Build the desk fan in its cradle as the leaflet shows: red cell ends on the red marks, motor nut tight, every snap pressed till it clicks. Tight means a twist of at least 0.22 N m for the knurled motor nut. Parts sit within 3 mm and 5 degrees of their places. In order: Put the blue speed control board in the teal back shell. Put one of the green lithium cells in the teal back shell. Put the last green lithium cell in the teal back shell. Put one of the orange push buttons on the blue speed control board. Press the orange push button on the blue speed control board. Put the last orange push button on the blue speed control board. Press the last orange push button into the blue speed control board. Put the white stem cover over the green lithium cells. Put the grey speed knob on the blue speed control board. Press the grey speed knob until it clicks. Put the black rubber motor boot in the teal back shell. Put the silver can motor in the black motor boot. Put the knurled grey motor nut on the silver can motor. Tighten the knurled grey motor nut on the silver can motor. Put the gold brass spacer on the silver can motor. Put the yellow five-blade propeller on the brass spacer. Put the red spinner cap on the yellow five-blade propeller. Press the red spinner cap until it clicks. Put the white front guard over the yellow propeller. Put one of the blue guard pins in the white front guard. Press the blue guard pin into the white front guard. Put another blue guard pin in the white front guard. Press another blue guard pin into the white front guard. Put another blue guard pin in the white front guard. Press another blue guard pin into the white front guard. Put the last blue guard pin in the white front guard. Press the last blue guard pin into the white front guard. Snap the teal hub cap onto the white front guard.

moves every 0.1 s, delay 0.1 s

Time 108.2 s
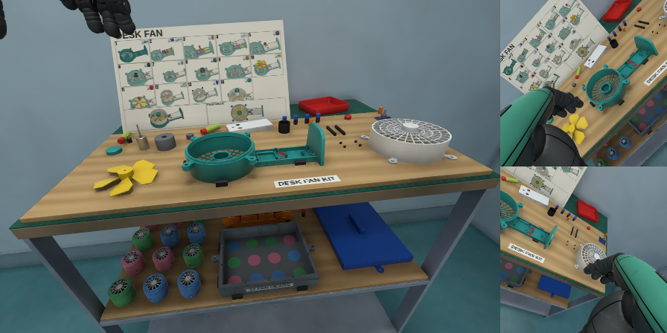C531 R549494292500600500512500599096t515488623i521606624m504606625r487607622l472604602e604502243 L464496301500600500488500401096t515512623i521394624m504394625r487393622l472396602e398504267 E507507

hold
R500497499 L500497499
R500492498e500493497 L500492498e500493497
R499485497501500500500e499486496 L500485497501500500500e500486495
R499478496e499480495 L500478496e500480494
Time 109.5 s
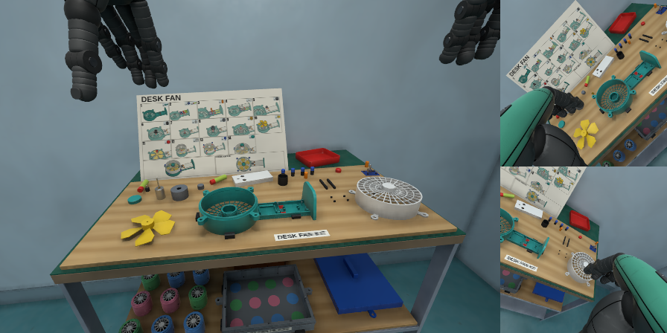C523 R550500305500600501512499599096t515488623i521606624m504606625r487607622l472604602e603510252 L466503314501600501488501401096t515512623i521394624m504394625r487393622l472396602e402513279 E507507

R500480500e499478494 L500480500e501481496
R500478501e498477494 L500478500e502480496
R500478500500500500500e498477494 L500478500e502480496
R500479500e498478494 L500479500e502481496
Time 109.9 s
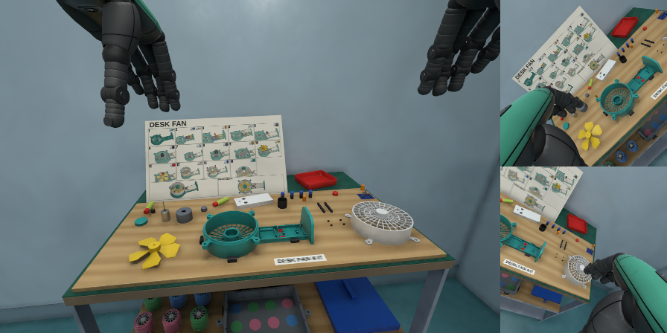C520 R551504311500600501513499599096t515488623i521606624m504606625r487607622l472604602e603513256 L467506321501600501487501401096t515512623i521394624m504394625r487393622l472396602e404517284 E507507

R500481500e499479494 L500481501e501482496
R500480501e498478495 L500480501e502481496
R500479501500500500500e498477495 L500479501e503480496
R500478501e497477495 L501478501e503480497
